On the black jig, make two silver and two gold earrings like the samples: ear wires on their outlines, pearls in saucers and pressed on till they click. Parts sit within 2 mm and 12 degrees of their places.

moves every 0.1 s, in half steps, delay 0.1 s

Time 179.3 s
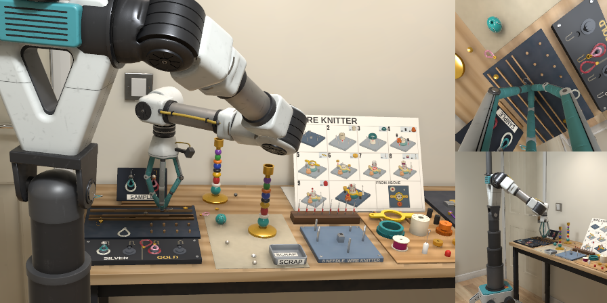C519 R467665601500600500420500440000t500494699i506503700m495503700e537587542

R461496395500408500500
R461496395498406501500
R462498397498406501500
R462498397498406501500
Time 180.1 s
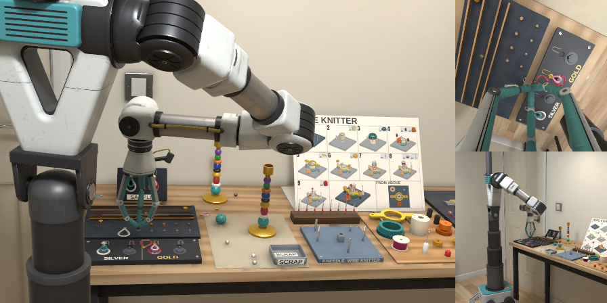C519 R456665569500600501508501400000t500494699i506503700m495503699e542585539

R482532455498460501500m501500500
R490528476
R496518489
Rm501499499
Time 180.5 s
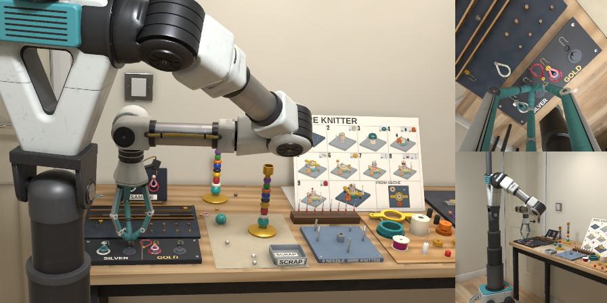C519 R453669560500600500535500406000t500494699i506503700m495503700e541586539

hold
R497500499502500499500
hold
R496498498
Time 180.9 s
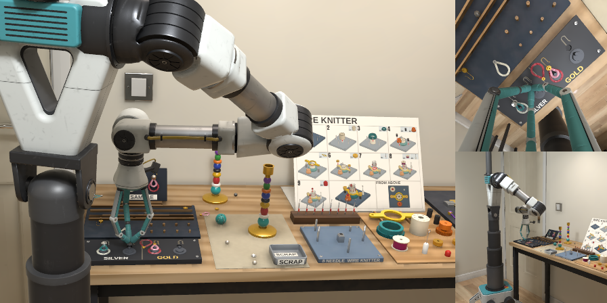C519 R453670560499600500536500407000t500494699i506503700m495503699e541587539

hold
hold
R499498498
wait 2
R500506500
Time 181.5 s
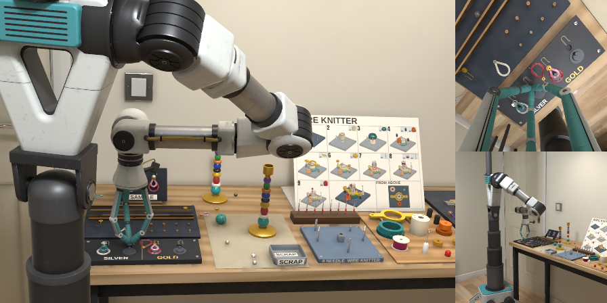C519 R453670560500600500536500407000t500494699i506503700m495503699e541587539

R500512500499502498500i498499499
R500514500
R497508499500502500500
hold
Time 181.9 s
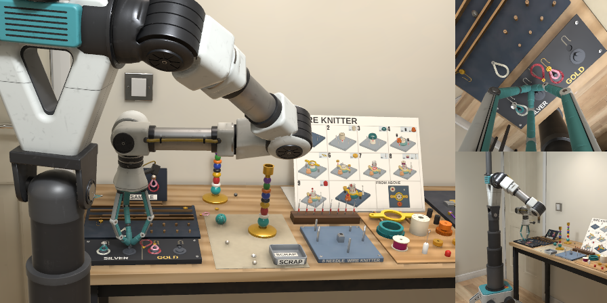C519 R453671560500600500536500407000t500494699i505503699m495503699e540587538

hold
hold
Ri499499500m501500500
Ri499500500
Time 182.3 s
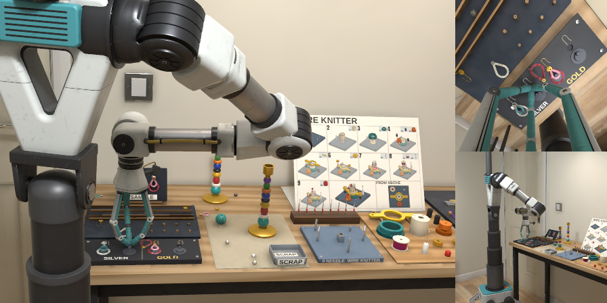C519 R453672560500600500535500406000t500494699i505503699m495503699e540587538

Rt500499500i501500500m499500500
Rt500498500i501501500m499500500
Rt500497500i502501500m498501500
Rt500497500i503502500m497502500
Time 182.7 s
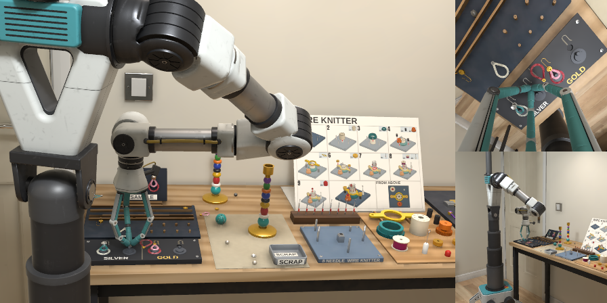C519 R453672560500600500535500406002t500493699i506503699m494503699e540587538

Rt500497500i503502500m497502500
Rt500497500
R497496499
R497484499i501501500m499501500
R500470500t500497500i503502500m497502500
